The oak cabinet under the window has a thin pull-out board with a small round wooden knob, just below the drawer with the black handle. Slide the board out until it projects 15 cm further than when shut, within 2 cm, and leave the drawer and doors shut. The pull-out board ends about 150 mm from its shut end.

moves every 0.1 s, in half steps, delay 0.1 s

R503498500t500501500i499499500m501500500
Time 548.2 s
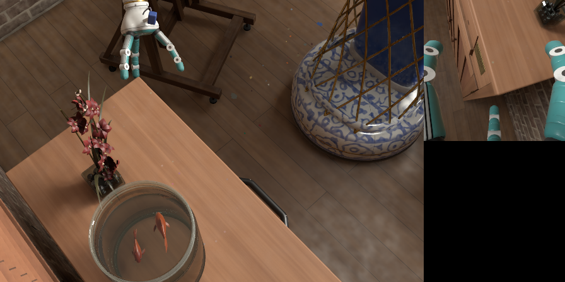C563 R444755428510557419401505491142t500418647i571541647m429541647e477737533

R520502497502498504500t500512500i490494500m510494500
R540506492503498510500
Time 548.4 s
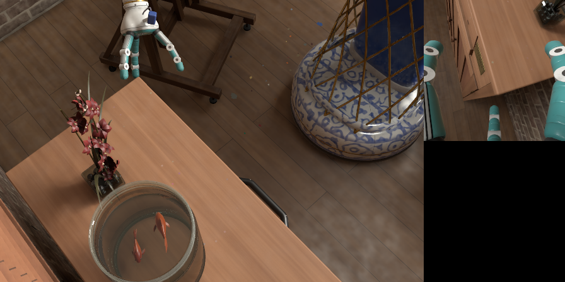C563 R444755428510558419401504491140t500422647i567539647m432539647e477737533

R571514482505496518500t500510499i491495499m509495499
R603522472507496525500t500507499i491495499m509495499
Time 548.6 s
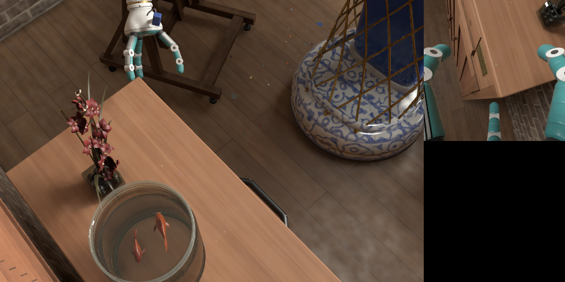C563 R447756427509559420401502490125t500429647i561535647m439535647e478738533

R622526461508494530500t500506500i490494500m510495500
R633526449507494535500t500506500i490494500m510494500e565504492
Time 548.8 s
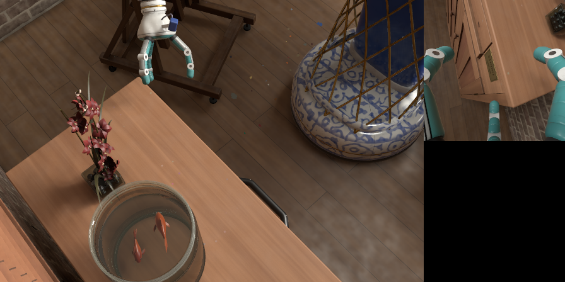C563 R455758425505561421401494489115t500434646i556532646m444533646e482739533

R635530443509494536500t500506500i489494500m511494500e563496480
R632528434510494539500t500507500i490494500m510494500e560488466
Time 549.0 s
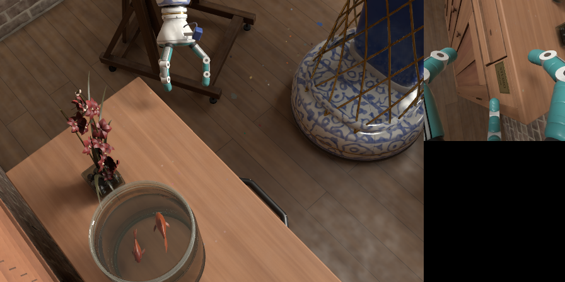C563 R468761419498564423402482487100t500438646i548528647m452528647e490739532

R631528428510492539500t500508500i490494500m510494500e560494446
R626526422508494540500t500508500i490494500m510494500e567508429
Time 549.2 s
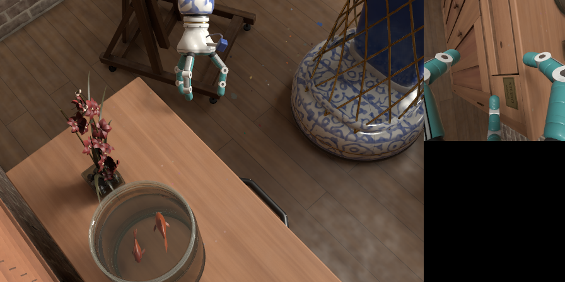C563 R479764414492566425405472485087t500443647i542524647m458525647e495738529

R617522421508494540500t500509500i490494500m510494500e570516417
R607522421510496539500t500509500i490494500m510494500e573520410
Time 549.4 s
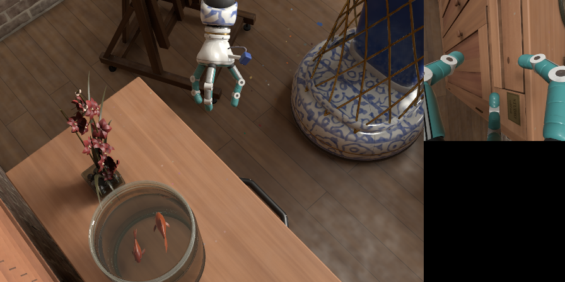C563 R488766407486567427409461483075t500448646i536521647m464521647e501739522

R594518422509498536500t500511500i490494500m510494500e573518407
R587516424509498536500t500512500i495498500m504497500e575518406
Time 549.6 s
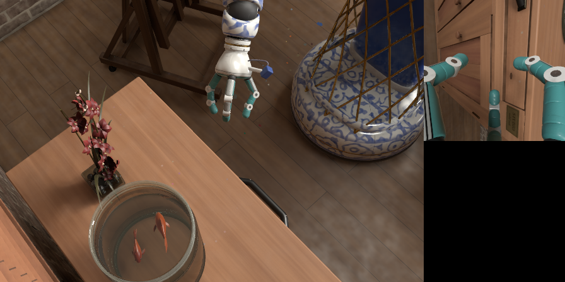C563 R496768401479567428414453481061t500455647i531517647m469518647e507741514

R581514427509500533500t500512500i496498500m504497500e577518408
R574512430509500533500t500511500
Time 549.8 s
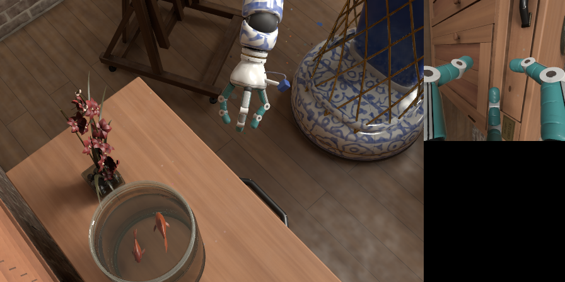C563 R501769396475566430418447479054t500461647i528516647m471516647e510742510

R570510432507500532500t500508498i487492496m514493496
R566510434510500531500t500504500i499499500m501500500
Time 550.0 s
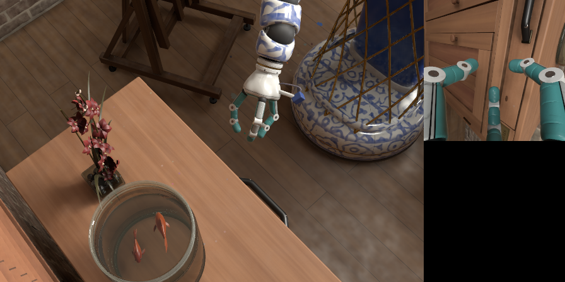C563 R508771389468565431424439477043t500469646i525514646m475514646e519743500

R562508436508500530500t500511497i487493495m513493495
R561506438508502530500t500500501i505503502m495503502
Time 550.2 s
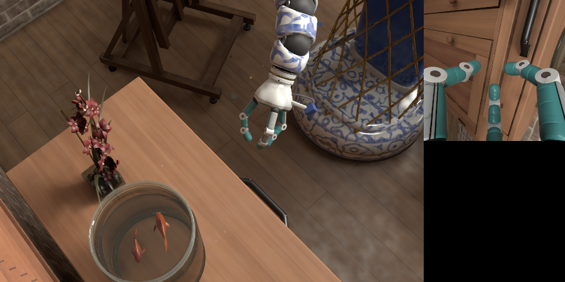C563 R513772383462564433430433476035t500472646i521512645m479512645e525743493

R560506439509502529500e576494424
R557506440509502529500e579494426
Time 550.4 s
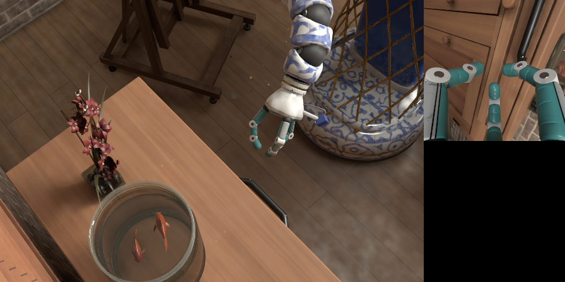C563 R517773378457562435435428474037t500472646i522513646m477513646e531743487

R557502440509502529500e585498428
R555502443509502529500e595512430
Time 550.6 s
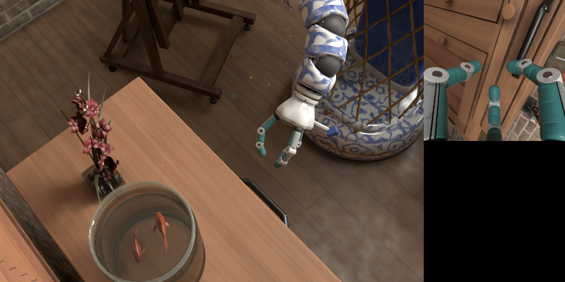C563 R521773373452560436441424473043t500470646i525515647m475515647e537743481

R555502446509502529500e602516432
R554504447509504529500e604512436
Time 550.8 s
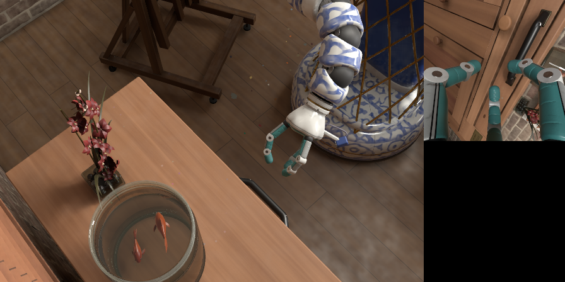C563 R525773368447558438447420471044t500470646i526515647m474515647e545744475

R551506452509504529500e597508441
R547502457509504526500
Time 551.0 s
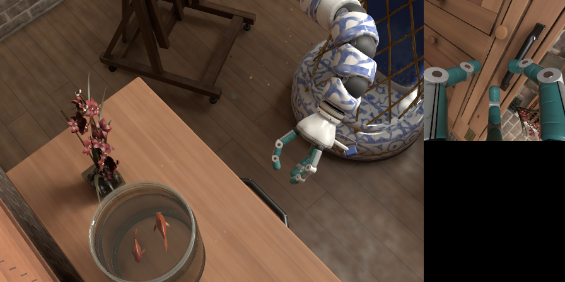C563 R529773365443556439452418470044t500470646i526515647m474515647e549745473

R539500466508504520500
R529500476506502516500
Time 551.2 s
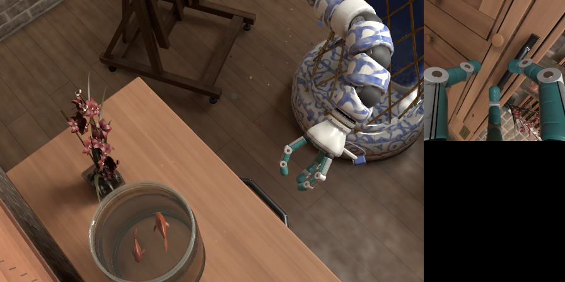C563 R532773362439553441458415468044t500470646i526515647m474515647e558745468

R519500487
hold
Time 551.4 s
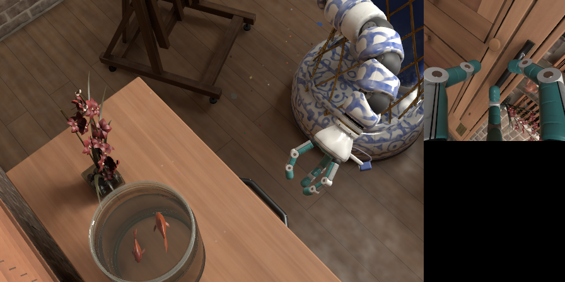C563 R534773360436551442461414467044t500470646i526515647m474515647e563745465

R504500498
hold
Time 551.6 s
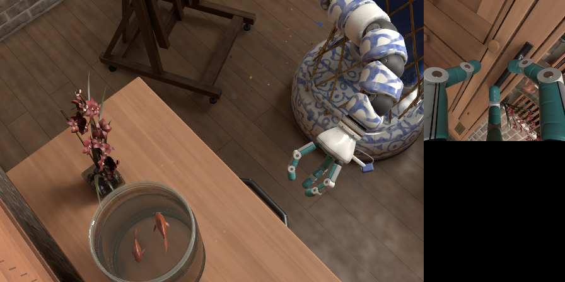C563 R535774359436550442462414467044t500470646i526515647m474515647e566745464

hold
hold
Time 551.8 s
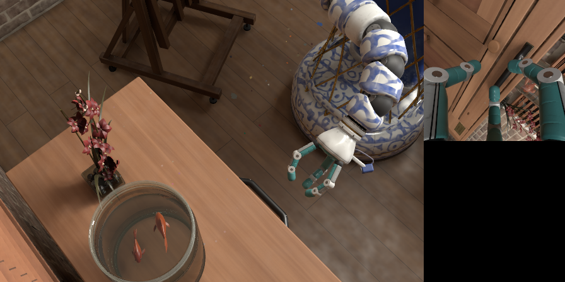C563 R535774359436550443462414467044t500470646i526515647m474515647e566745464

hold
hold
R502496504
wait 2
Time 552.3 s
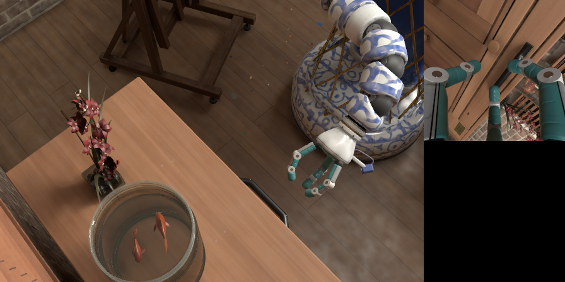C563 R535774359436550442462414467044t500470646i526515647m474515647e566745464

hold
R491508491
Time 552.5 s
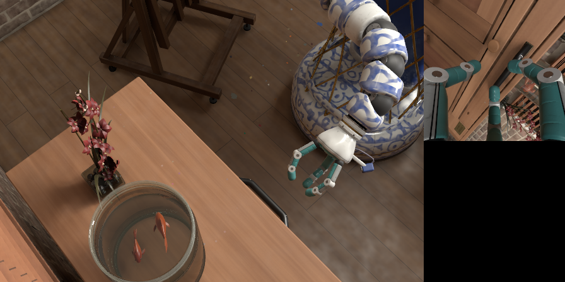C563 R535773359436550442462414467044t500470646i526515647m474515647e566745464

R481520479
R468532463500502500500
